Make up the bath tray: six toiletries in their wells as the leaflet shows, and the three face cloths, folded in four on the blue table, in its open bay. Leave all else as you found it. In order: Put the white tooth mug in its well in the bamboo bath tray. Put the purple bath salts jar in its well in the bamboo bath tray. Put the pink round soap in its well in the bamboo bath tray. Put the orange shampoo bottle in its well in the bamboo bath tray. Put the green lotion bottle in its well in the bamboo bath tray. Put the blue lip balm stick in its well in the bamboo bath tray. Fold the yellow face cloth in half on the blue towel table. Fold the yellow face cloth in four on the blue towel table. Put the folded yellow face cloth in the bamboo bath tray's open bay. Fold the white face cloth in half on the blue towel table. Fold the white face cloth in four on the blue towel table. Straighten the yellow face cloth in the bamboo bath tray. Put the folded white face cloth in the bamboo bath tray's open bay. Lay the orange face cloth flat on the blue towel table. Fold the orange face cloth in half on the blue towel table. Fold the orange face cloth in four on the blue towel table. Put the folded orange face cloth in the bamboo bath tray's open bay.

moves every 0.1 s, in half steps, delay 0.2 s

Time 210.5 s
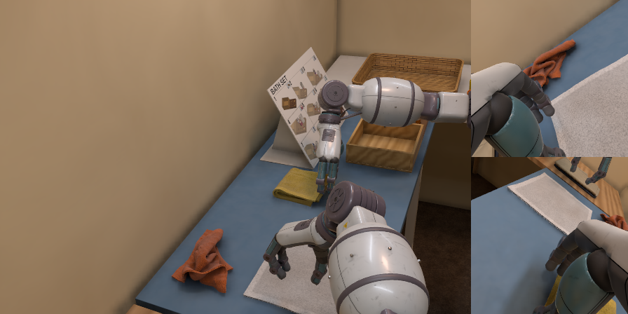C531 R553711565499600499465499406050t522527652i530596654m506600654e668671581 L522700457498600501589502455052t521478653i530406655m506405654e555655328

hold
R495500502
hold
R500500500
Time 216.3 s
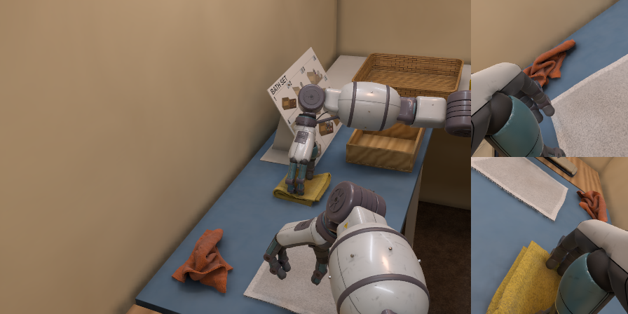C531 R535718572499600498454498411070t521513653i530603655m506603654e652672576 L522700457498600501589502455052t521478653i530406655m506405654e555655328

Rt500505500i500495500m500495500
Ri500495500m500495500
Rt500505500i500495500m500495500
Ri500495500m500495500
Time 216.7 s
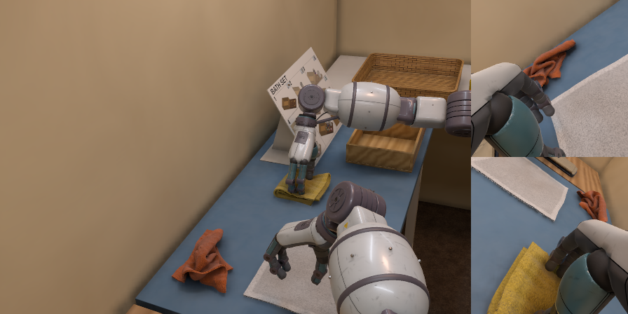C531 R535718572499600498454498411061t521516653i530597655m506597654e652672576 L522700457498600501589502455052t521478653i530406655m506405654e555655328

Rt500505500i500495500m500495500
R500508500t500505500i500495500m500495500
Rt500505500i500495500m500495500
Rt500505500i500494500m500496500
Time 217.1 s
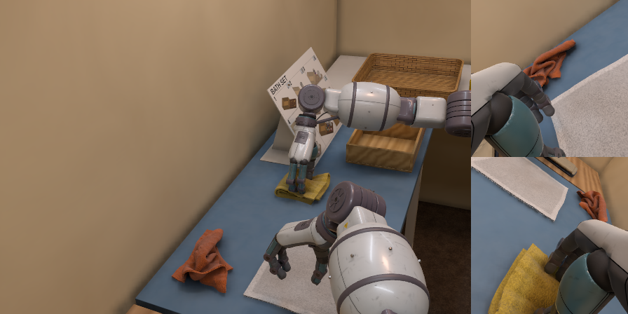C531 R535718572499600498454498411053t521519653i530592655m506592654e652672576 L522700457498600501589502455052t521478653i530406655m506405654e555655328

Rt500505500i500494500m500496500
Rt500505500i500494500m500496500
Rt500505500i500494500m500496500
Rt500506500i500493500m500496501
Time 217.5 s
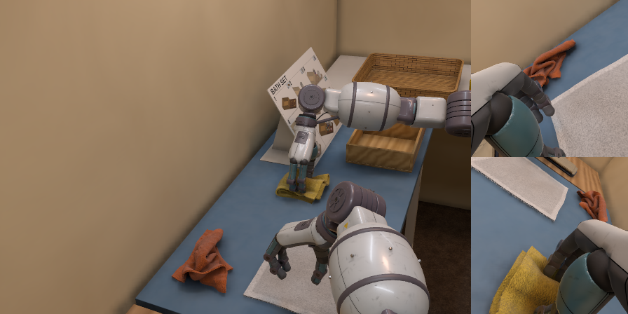C531 R535719572499600498454498411044t521522653i530586655m506587654e652672576 L522700457498600501589502455052t521478653i530406655m506405654e555655328

Ri500493500m500496501
Rt501506500i500493499m500495500
Rt501506500i500492499m500494500
Rt500506500i500493500m500495500
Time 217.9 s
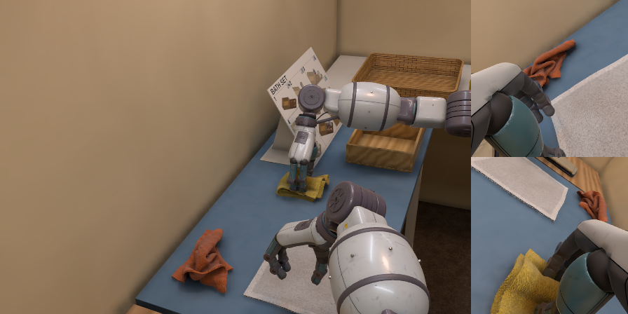C531 R535718572499600498454498411035t521526653i530580655m506582655e652672576 L522700457498600501589502455052t521478653i530406655m506405654e555655328

Rt500507500i500494500m500495500
Rt500507500i500493500m499495500
R500508500t500508499i500492499m499495500
Rt500503499i500491499m500495500
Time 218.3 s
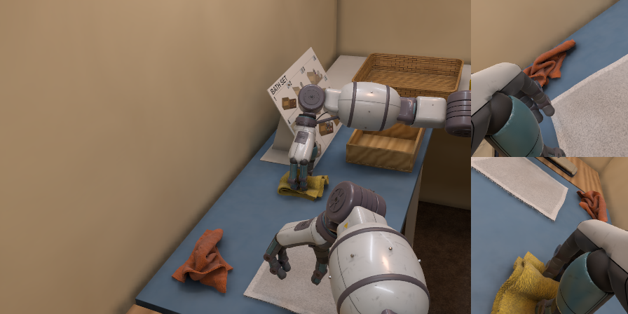C531 R535718572499600498454498411025t521530654i530574656m506576654e652672576 L522700457498600501589502455052t521478653i530406655m506405654e555655328

R500508500i500497499m500495500
Rm500494500
Rm500494500
Rm500494499
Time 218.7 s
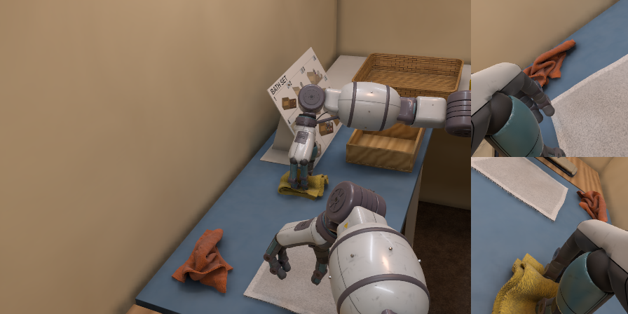C531 R535718572499600498454498411020t521530654i530570656m506571655e652672576 L522700457498600501589502455052t521478653i530406655m506405654e555655328

Rt501508499i500494498m500497498
Rt501518496i499489496m501495497
Rt502526494i499484494m501493496
Rt502527492i499483493m501492496
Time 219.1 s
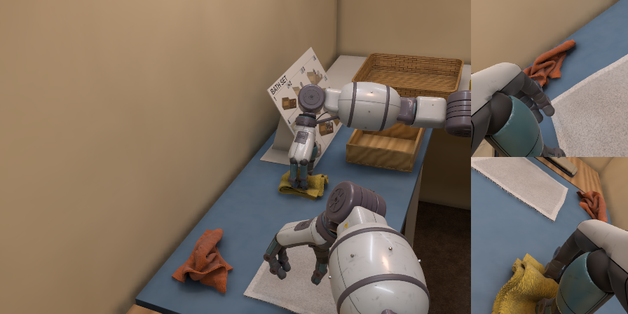C531 R535718572499600498454498411018t521530654i530569655m505567655e652672576 L522700457498600501589502455052t521478653i530406655m506405654e555655328

R500506500
Rt503525493
R500508500
Rt503525493i500483494m500491497
Rm500491496
Rt503526492i500482493
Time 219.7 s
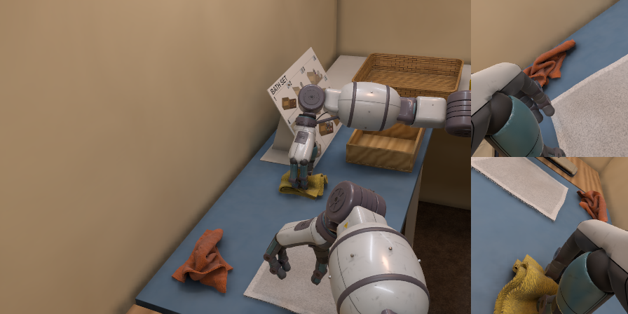C531 R535718572499600498454498411012t521535653i529567655m506567654e652672576 L522700457498600501589502455052t521478653i530406655m506405654e555655328

Ri499482493m501490496
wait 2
Rt503528492i500482493
Rm500490496
hold
Ri499482493
Rt502529491m500490495
R500508500i499482492
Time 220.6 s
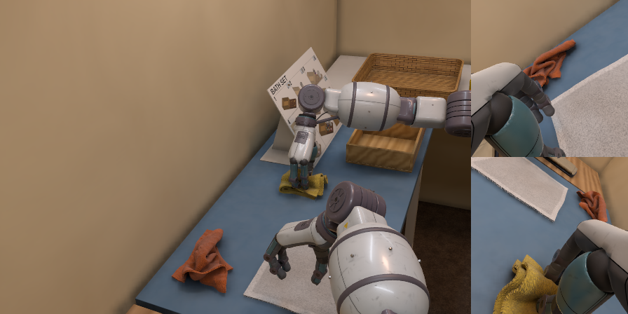C531 R535718572499600498454498411011t521533654i529565655m505565655e652672576 L522700457498600501589502455052t521478653i530406655m506405654e555655328

Ri499482492m501490495
R499508502t503530491
hold
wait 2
R499496502
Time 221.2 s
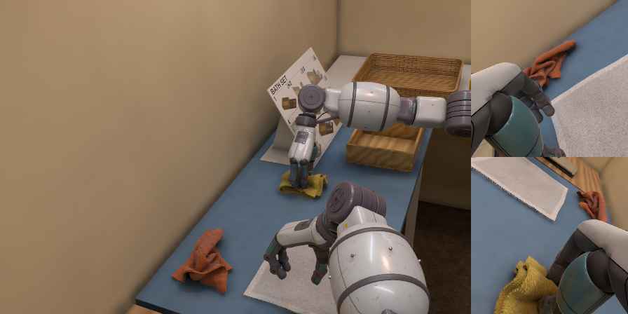C531 R535718572500600498454498411011t520533654i526565655m506565655e651672576 L522700457498600501589502455052t521478653i530406655m506405654e555655328

R499490502
R499478502
R500468500
R504458500
R507458499
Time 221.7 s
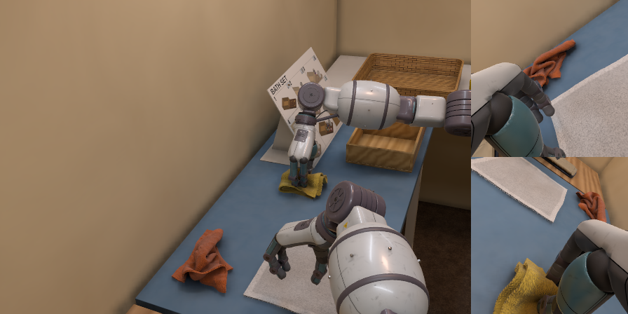C531 R535715572500600498454498411011t520533654i525565655m506565655e651671577 L521700457498600501589502455052t521478653i530406655m506405654e555655328

R512460500
R512460500
R517462498 L500502500
R519464499500500500500
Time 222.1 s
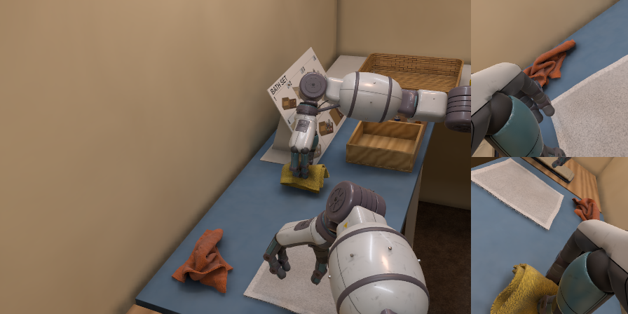C531 R536707572499600499454498411011t520533654i525565655m506565655e653669579 L522700457498600501589502455052t521478653i530406655m506405654e555655328

R522466498
R522466498
R522466498500498500500
R521466500
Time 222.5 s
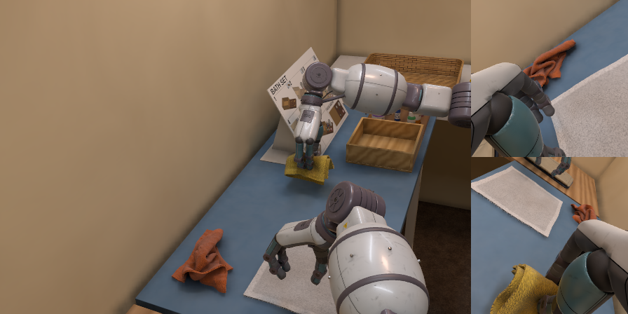C531 R539700572499600499454499411011t520533654i525565655m506565655e656667581 L522700457498600501589502455052t521478653i530406655m506405654e555655328

R516472500
R513480498
R507492499
hold
